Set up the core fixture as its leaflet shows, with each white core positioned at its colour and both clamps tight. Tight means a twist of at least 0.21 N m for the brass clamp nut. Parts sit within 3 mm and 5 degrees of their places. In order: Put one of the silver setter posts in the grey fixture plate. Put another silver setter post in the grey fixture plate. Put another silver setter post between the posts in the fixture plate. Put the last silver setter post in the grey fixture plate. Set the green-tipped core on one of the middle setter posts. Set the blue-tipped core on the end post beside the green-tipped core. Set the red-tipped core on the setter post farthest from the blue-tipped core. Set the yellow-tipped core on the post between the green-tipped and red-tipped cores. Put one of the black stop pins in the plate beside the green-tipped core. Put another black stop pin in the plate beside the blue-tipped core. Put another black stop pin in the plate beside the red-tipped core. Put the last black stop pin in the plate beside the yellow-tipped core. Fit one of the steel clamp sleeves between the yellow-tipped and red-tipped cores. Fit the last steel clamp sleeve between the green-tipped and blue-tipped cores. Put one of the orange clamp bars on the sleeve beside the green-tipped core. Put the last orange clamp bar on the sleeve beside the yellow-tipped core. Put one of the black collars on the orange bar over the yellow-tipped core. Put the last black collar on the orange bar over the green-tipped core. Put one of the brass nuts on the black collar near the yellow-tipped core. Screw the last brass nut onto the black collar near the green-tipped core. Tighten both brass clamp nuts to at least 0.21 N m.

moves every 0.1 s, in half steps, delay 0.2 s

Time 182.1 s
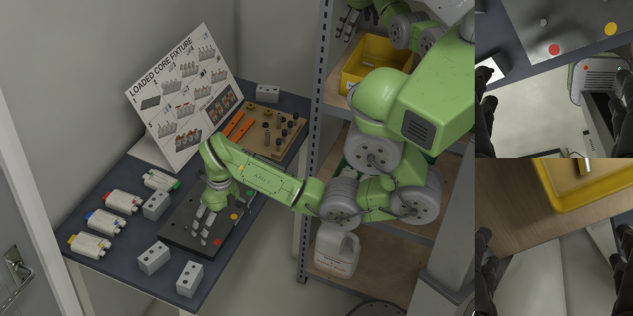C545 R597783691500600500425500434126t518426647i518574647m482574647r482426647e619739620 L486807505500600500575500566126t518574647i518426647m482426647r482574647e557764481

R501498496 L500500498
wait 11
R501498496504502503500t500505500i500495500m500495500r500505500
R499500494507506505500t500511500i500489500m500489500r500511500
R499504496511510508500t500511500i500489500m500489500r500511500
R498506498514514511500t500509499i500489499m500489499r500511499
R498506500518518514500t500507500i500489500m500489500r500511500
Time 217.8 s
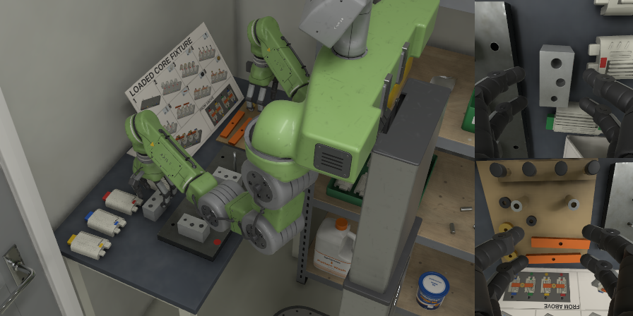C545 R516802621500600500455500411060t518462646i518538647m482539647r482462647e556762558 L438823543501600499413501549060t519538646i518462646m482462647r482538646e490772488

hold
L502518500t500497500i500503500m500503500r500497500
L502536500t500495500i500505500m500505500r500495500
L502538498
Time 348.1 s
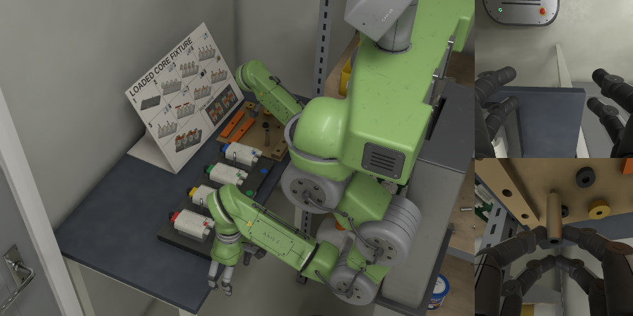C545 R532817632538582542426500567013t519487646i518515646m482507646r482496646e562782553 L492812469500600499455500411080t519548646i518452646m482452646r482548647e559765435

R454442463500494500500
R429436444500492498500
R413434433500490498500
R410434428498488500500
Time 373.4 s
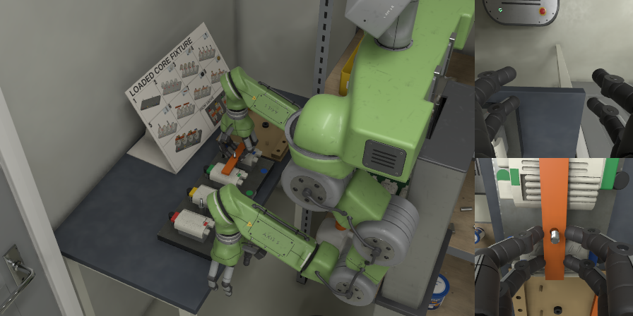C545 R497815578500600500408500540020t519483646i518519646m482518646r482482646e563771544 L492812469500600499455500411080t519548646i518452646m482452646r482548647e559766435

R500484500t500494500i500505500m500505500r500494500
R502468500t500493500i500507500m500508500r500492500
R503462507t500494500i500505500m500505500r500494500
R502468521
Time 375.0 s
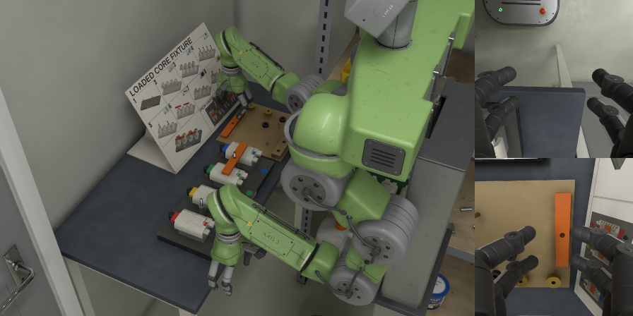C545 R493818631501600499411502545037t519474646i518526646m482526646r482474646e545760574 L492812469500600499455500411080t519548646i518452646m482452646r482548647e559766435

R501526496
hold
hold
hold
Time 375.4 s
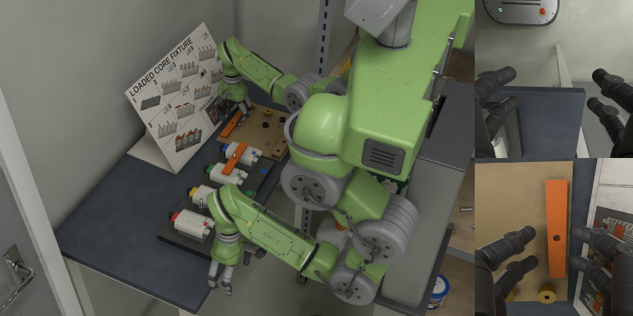C545 R494828634501600499411501545037t519474646i518526646m482526646r482474646e544761576 L492812469500600499455500411080t519548646i518452646m482452646r482548647e559766435

R498512498500502500500t500502500i500498500m500498500r500501500
R498526498t500505500i500496500m500496500r500504500
R500528498i500496500
R500520498t500505500i500496500m500496500
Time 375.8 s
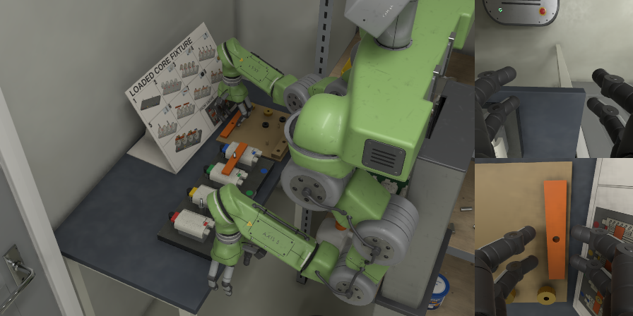C545 R493829634500600500411500545036t519474646i518526646m482526646r482474646e544761576 L492812469500600499455500411080t519548646i518452646m482452646r482548647e559766435

R500508498t500505500i500496500m500496500r500504500
R503502496i500496500
Rt500504500i500496500m500496500r500503500
Rt500505500i500501500m500501500r500504500
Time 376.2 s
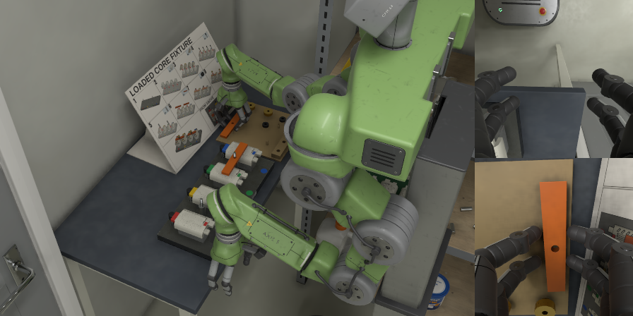C545 R493834634500600500411500546025t519480646i518521646m482521646r482478646e543761576 L492812469500600499455500411080t519548646i518452646m482452646r482548647e559766435

Rt499500500r500503501
Rt500499500r500503501
Ri500499500r500504500
R500498498i500499500r500505500
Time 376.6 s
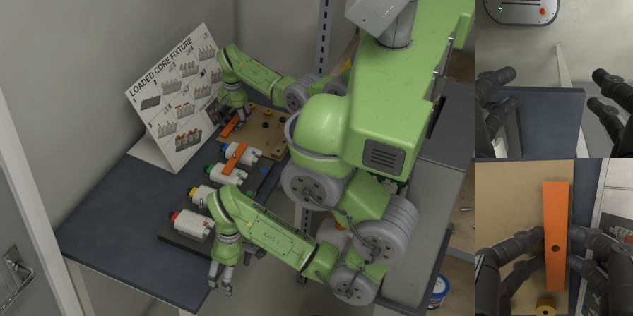C545 R493834633500600500411500546022t519484647i518522647m482522646r482482646e544761576 L492812469500600499455500411080t519548646i518452646m482452646r482548647e559766435

R500484498
R499466496t500505498i500493498m500494498r500505498
R492446478t500514494i500480492m500480493r500518491
R481436450t500522490i500469485m500468486r500529484
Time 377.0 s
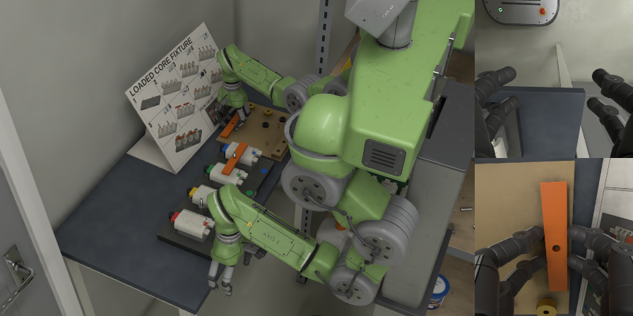C545 R493834633500600500411500546024t519482647i518522647m482523646r482484647e544761576 L492812469500600499455500411080t519548646i518452646m482452646r482548647e559766435

R469440419t500519490i500472485m500466483r500532481
R459452396500498500500t500512494i500482491
R453460385i500483491
R451462383t500509495i500487493m500470486r500528485
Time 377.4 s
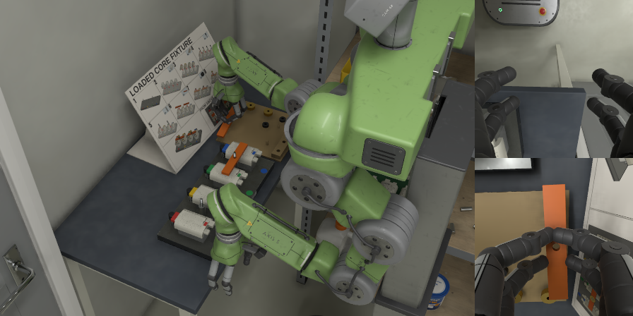C545 R489822624500600500411499546000t519495642i518505640m482520646r482486646e544763570 L492812469500600499455500411080t519548646i518452646m482452646r482548647e559766435

R449464382t500502498i500496498m500479492r500520491e487492453 Le500502500
R451464385t500495501i500506502m500489496r500510496
R453462383498498500500t500490503i500513504m500497499r500502499
R455464384i500512504r500503499
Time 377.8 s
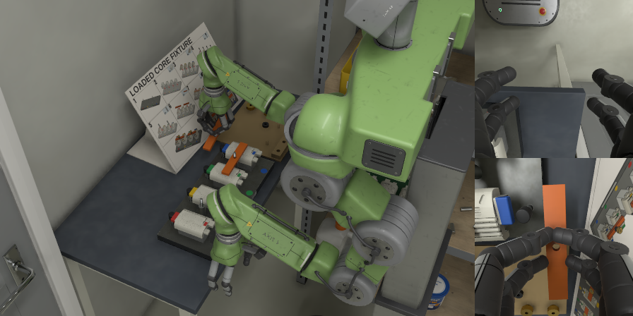C545 R479814601500600501411499545000t519494642i518505641m482520646r482486645e543764559 L492812469501600499455500411080t519548646i518452646m482452646r482548647e559766435

R455464384t500503499i500496499m500484495r500515494
R459466384t500516493i500479490m500471488r500528486
R474472379498498500500t500520490i500473485m500466483r500533481
R493482375t500513493i500481489
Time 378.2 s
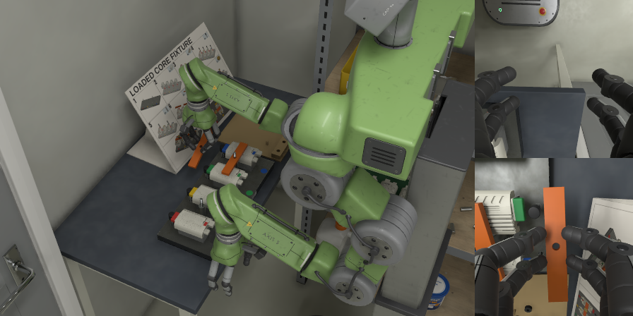C545 R469806576500600501410499544013t519486644i518515644m482521646r482485646e539762550 L492812469500600499455500411080t519548646i518452646m482452646r482548647e559766435

R514490374t500505498i500492497m500475490r500525488
R525496377t500498501i500501501m500485495r500516494
R529500388t500491503i500511504m500495498r500506498
R526506407t500490503i500513504m500497499r500503499
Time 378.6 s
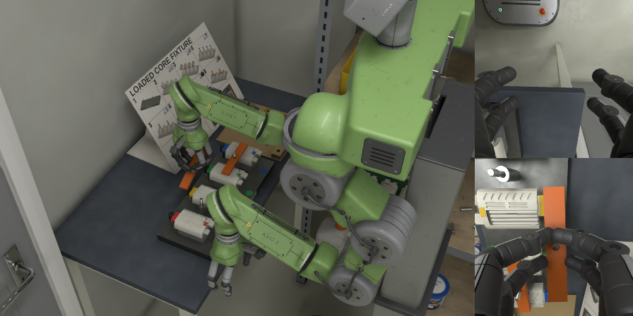C545 R466803554500600501410500543000t519495641i518505640m482519646r482486645e540762540 L492812469501600499455500411080t519548646i518452646m482452646r482548647e559766435

R518512438498498500500t500497501i500505502m500491497r500509497
R508518467t500510496i500487494m500477491r500522490
R504512489t500520490i500473485m500466483r500533481
R502504498i500476487
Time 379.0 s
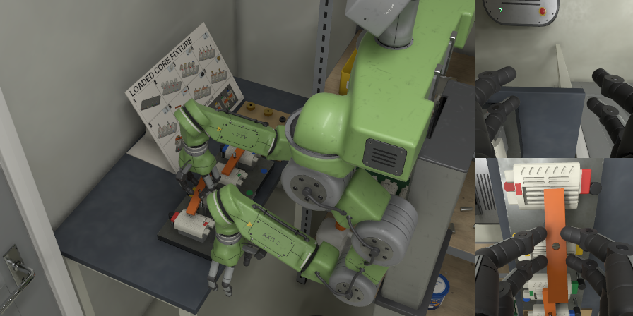C545 R471804531500600501410499543014t519486644i518516644m482521646r482485646e544765533 L492812469500600499455500411080t519548646i518452646m482452646r482548647e559766435

Rt500508496i500488494m500471486r500529485
Rt500501500i500497500m500480492r500520491
Rt500495503i500507504m500489497r500510497
Rt500490504i500514506m500497500r500503500
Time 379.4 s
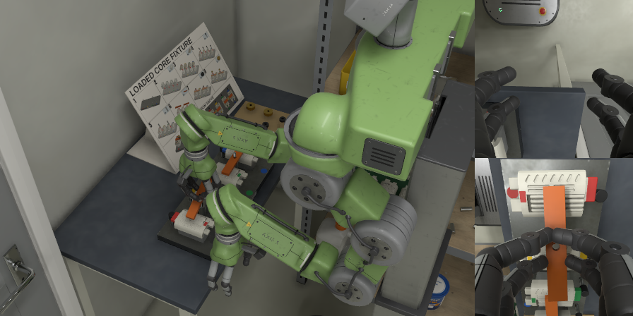C545 R471805529500600500410500543000t519494641i518505640m482520646r482486645e545766533 L492812469501600499455500411080t519548646i518452646m482452646r482548647e559766435

Ri500513504r500503499
R504498501t500503498i500496498m500484494r500516493
Rt500516492i500478488m500471486r500528485
Rt500520490i500472485m500466482r500533481
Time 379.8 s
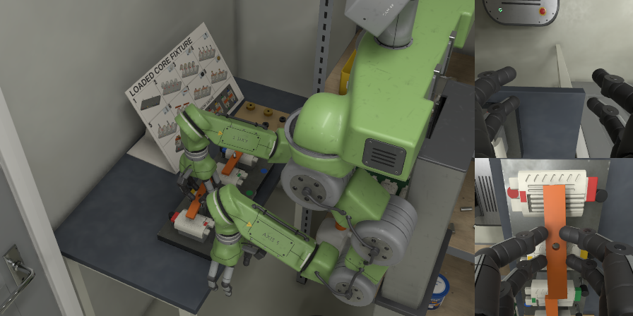C545 R471805529500600500410500543011t519487645i518514645m482521647r482485647e545766533 L492812469500600499455500411080t519548646i518452646m482452646r482548647e559766435

Rt500513493i500481489m500467483
Rt500505498i500492497m500475489r500525488
Rt500498501i500502502m500485495r500515494
Rt500491504i500511505m500495499r500505499
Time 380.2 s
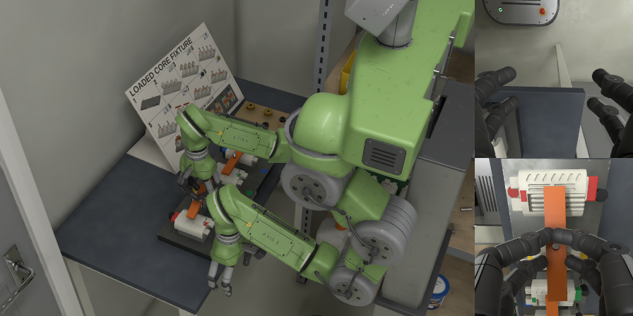C545 R472805529500600500410500543000t519494641i518505640m482519645r482486646e545766533 L492812469500600499455500411080t519548646i518452646m482452646r482548647e559766435

Rt500490504i500513505m500497500r500503500
Rt500497501i500504501m500490497r500510496
Rt500511495i500486493m500476490r500524489
Rt500521489i500472484m500466482r500534480
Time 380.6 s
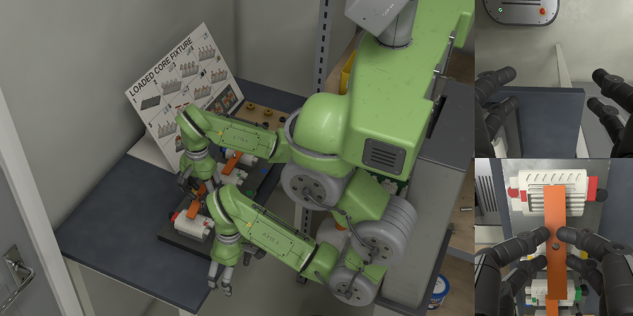C545 R472805529500600500410500543010t519487645i518513644m482521646r482485647e545766533 L492812469500600499455500411080t519548646i518452646m482452646r482548647e559766435

Rt500517492i500477488r500533481
Rt500509495i500487493m500470485r500530483
Rt500502499i500497499m500479492r500521490
Rt500495502i500506503m500489497r500511496
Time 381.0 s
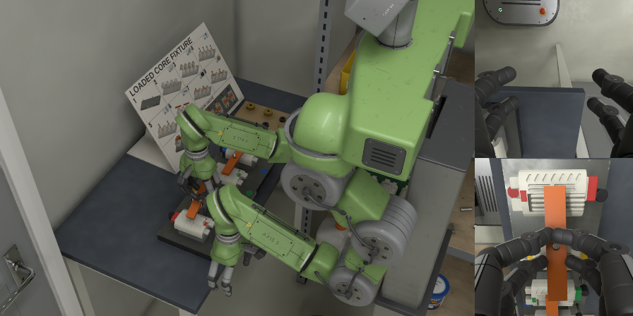C545 R472805529500600500410500543000t519494641i518505640m482520646r482486646e545766533 L492812469500600499455500411080t519548646i518452646m482452646r482548647e559766435

Rt500489504i500514506m500497500r500503499
R502498500494502501500i500513505m500497499r500503499
R504498503487502502500t500504498i500495498m500483494r500517493
R504498503486502501500t500517492i500477488m500470486r500529485
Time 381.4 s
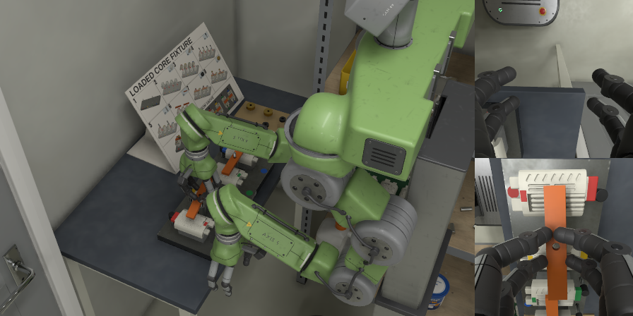C545 R472805529500600500410500543000t519491643i518508642m482520646r482485646e545766533 L492812469500600499455500411080t519548646i518452646m482452646r482548647e559766435

R504500503486500501500t500520490i500472485m500466483r500533481
R504498503486500501500t500512494i500482490
R504498503486502501500t500504498i500493497m500476489r500524488
R504498503486502501500t500498501i500503502m500485495r500514494
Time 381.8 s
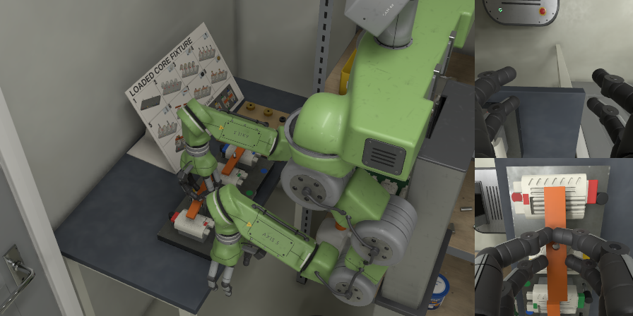C545 R472805529499600490410503543000t519494641i518505640m482520646r482486646e545767535 L492812469500600499455500411080t519548646i518452646m482452646r482548647e559766435

R504498501486500501500t500491504i500513505m500495499r500504499
R504498501486500501500t500490503i500514504m500497499r500503499
R504500501487500502500t500498501i500504501m500490497r500510496
R504504501t500511495i500485493m500476490r500523489
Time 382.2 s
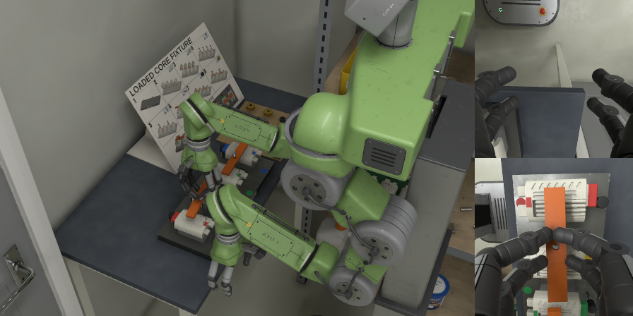C545 R472805529498598480410507544001t519491643i518508642m482520646r482485646e546768537 L492812469500600499455500411080t519548646i518452646m482452646r482548647e559766435

R504508501t500521490i500472485m500466482r500533481
R502510500i500477488m500466483
R502510500t500507496i500489494m500471486r500528485
R502510500t499500500i500498500m500481493r500519492
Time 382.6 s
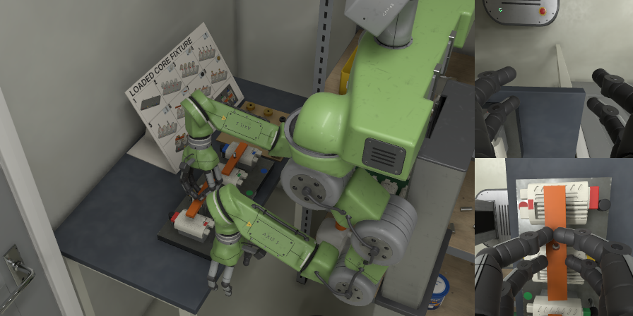C545 R472806529498597474410509543000t519494641i518505640m482520646r482486645e547769538 L492812469500600499455500411080t519548646i518452646m482452646r482548647e559766435

R504508501t500494503i500508504m500491498r500510497
R502508500t500490504i500514506m500498500r500503500
R502508500i500512504m500497499r500503499
R502508498t500504497i500494497m500483493r500517492
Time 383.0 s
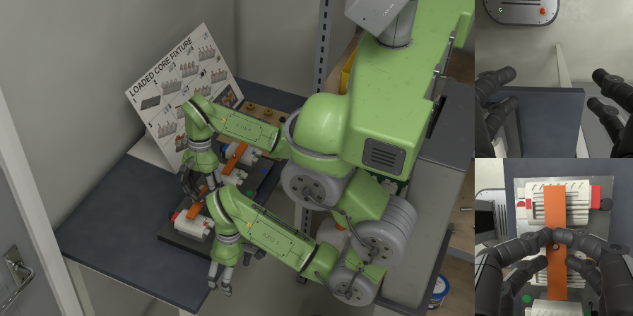C545 R472808530498597475410509543000t518492642i518507641m482520646r482485646e547770538 L492812469501600499455500411080t519548646i518452646m482452646r482548647e559766435

R504510501t500517492i500476488m500470486r500529485
R502510500t500520490i500473485m500466483r500533481
R502508500t500512494i500482490
R502508500t500504498i500493497m500476490r500524489
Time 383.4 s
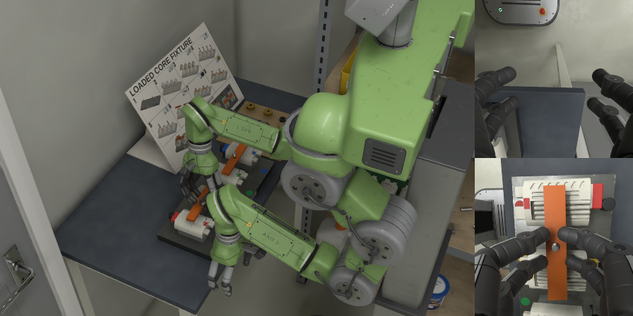C545 R472810529498597475410509543007t519489643i518512643m482520646r482485646e547771538 L492812469500600499455500411080t519548646i518452646m482452646r482548647e559766435

R504510501t500497501i500503502m500486495r500515494
R504510501t500490504i500512505m500496499r500505499
R502508500t500490504i500513505m500498499r500503499
Rt500498501i500504501m500490497r500510496
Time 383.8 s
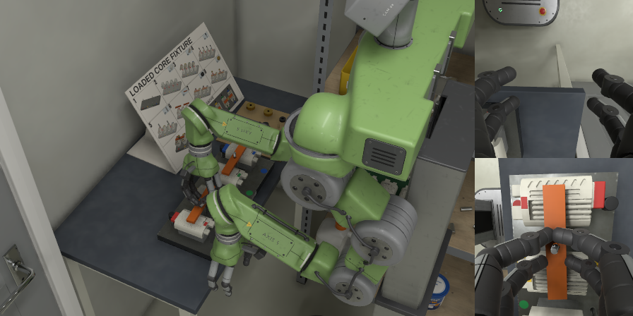C545 R472813530498597475410509543000t519493642i518506641m482520646r482485646e548772538 L492812469500600499455500411080t519548646i518452646m482452646r482548647e559766435

Rt500512495i500486494m500477491r500524489
Rt500521489i500475486m500467483r500534481
Rt500516492i500478488
Rt500507497i500489495m500473488r500528486
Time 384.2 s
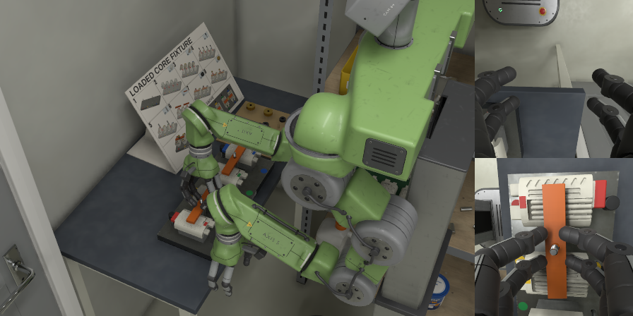C545 R472813530497597475410509543011t519487644i518513644m482520646r482485646e548772538 L492812469500600499455500411080t519548646i518452646m482452646r482548647e559766435

Rt499500500i500499500m500482494r500519492
Rt500493503i500508504m500492498r500509497
Rt500490504i500514505m500498500r500503499
Ri500512504
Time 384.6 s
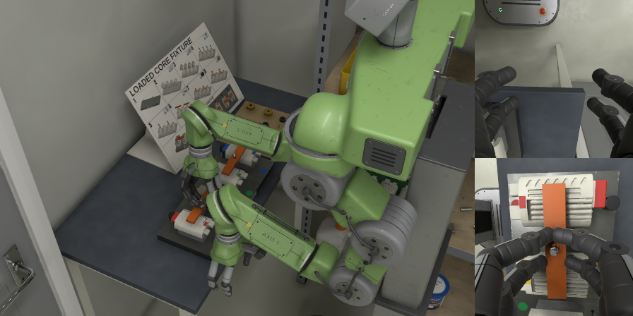C545 R472814530498597475410509543000t519494642i518506641m482519645r482485646e548772538 L492812469500600499455500411080t519548646i518452646m482452646r482548647e559766435

Rt500505497i500495497m500484494r500518492
Rt500517492i500479490m500471487r500530485
Rt500520489i500475486m500467483r500534481
Rt500512494i500483491m500468484r500533482
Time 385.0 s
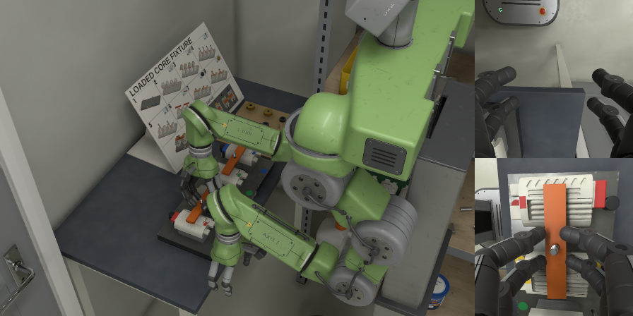C545 R472813530497597475410509543013t518485645i518514644m482520646r482484646e548772538 L492812469500600499455500411080t519548646i518452646m482452646r482548647e559766435

Rt500504498i500493497m500477490r500524488
Rt500497501i500503502m500486496r500515494
Rt500491504i500512505m500496500r500505499
Rt500490504i500514505m500498500r500503499
Rt500496501i500506502m500493498r500508497
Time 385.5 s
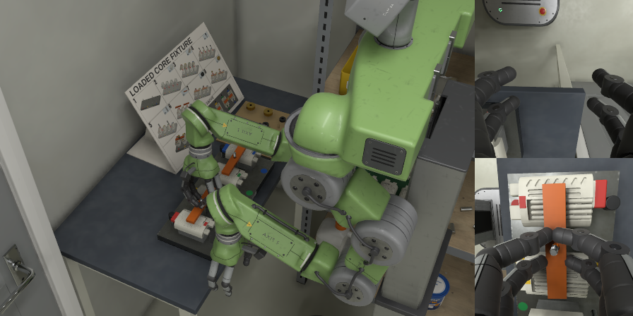C545 R472814530498597475410509543000t518492642i518506641m482520646r482485646e548772538 L492812469500600499455500411080t519548646i518452646m482452646r482548647e559766435

Rt500510496i500489495m500479492r500522491
Rt500520490i500476487m500468484r500533482
R502502498t500518491i500476487m500467483r500533481
Rt500509495i500487493m500470485r500530483
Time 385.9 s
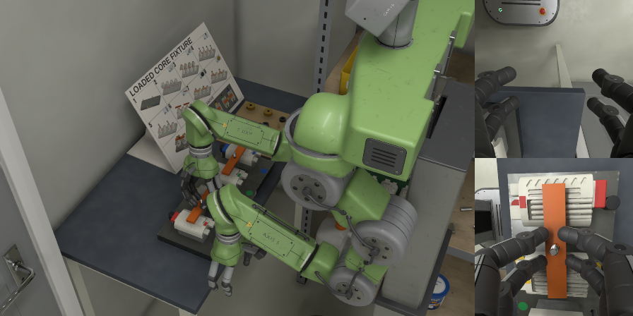C545 R472814530497597475410509543000t518492642i518508641m482520646r482485646e548772538 L492812469500600499455500411080t519548646i518452646m482452646r482548647e559766435

Rt500502499i500496499m500479492r500521490
Rt500495502i500506503m500489497r500512496
Rt500489504i500514505m500498500r500503499
Rt500491503
Rt500503499i500497499m500485495r500516494
